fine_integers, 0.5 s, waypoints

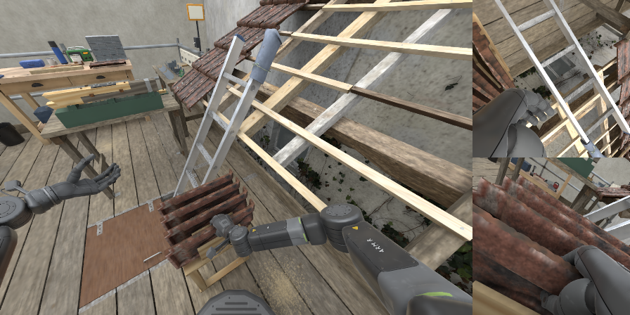R 398 93 679, 12 23 -97, 84 49 22, 13, tips 18 44 122, 22 72 128, 3 72 128, -12 72 123, -28 75 110. L 478 460 1025, 73 -54 42, -41 15 90, 68, tips 15 -6 124, 21 -88 126, 4 -89 125, -12 -89 122, -27 -90 109. Base. Head 0 40. Camera 90 7 1399, 74 0 -67, 0 -100 0
39763,9339,67922,-15280,-27055,-4051,1337,1821,4366,12194,2192,7241,12778,331,7165,12755,-1207,7170,12255,-2825,7499,10986,47814,45968,102465,10912,4626,9397,6759,1507,-575,12437,2098,-8815,12566,385,-8852,12533,-1243,-8878,12160,-2721,-9015,10884,0,0,0,-4,6990

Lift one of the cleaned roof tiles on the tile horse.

40379,9639,69150,-14730,-27543,-5839,0,1943,6585,11192,2133,6354,12637,392,6316,12546,-1095,5951,11954,-2836,7090,11028,47805,45956,102477,10911,4624,9398,6801,1528,-582,12434,2095,-8830,12566,311,-8812,12534,-1246,-8836,12159,-2716,-9025,10920,2,-1,0,0,6989
